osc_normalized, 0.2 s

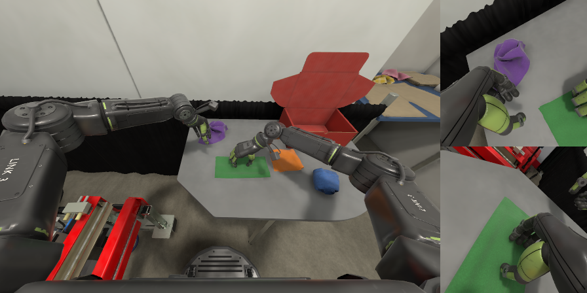R 496 -101 798, 0 0 -100, -1 100 0, 43, tips 15 18 124, 21 76 126, 4 76 125, -13 76 121, -28 79 109. L 567 56 893, -23 -25 -94, -97 6 22, 29, tips 15 -25 124, 21 -69 125, 4 -69 125, -12 -70 122, -28 -71 109. Base. Head 0 48. Camera 103 -1 1360, 67 0 -74, 0 -100 0

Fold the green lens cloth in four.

[-0.005, -0.003, -0.017, 0.000, 0.000, 0.000, 0.11, 0.000, 0.000, 0.000, 0.000, 0.000, 0.000, 0.000, 0.000, 0.000, 0.000, 0.000, 0.000, 0.000, 0.000, 0.000, 0.000, 0.000, 0.000, 0.000, 0.000, 0.000, 0.39, 0.000, 0.000, 0.000, 0.000, 0.000, 0.000, 0.000, 0.000, 0.000, 0.000, 0.000, 0.000, 0.000, 0.000, 0.000, 0.000, 0.000, 0.000, 0.000, 0.000]
